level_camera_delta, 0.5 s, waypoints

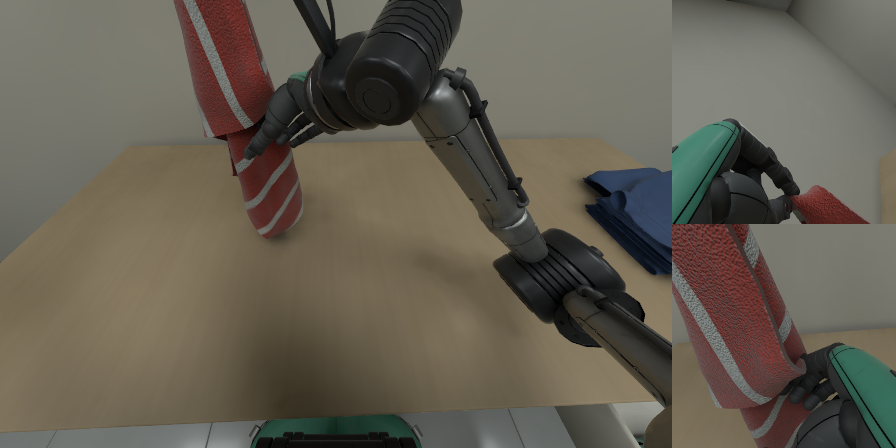R -104 153 292, -75 65 7, 10 0 99, 49, tips 14 15 124, 21 79 125, 4 79 125, -12 80 122, -28 81 110. L -127 -146 332, 60 70 39, -71 69 -15, 0, tips 8 -43 122, 19 -50 124, 7 -45 63, -10 -43 56, -22 -42 51. Base. Head 0 35. Camera 1196, 0 75 66, 100 0 0

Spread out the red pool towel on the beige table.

R505463500500482502501t500500500i500500500m500499500r500500500l500500500 L500500500t509483493i501515492m500500500r500500500l500500500 B500500500
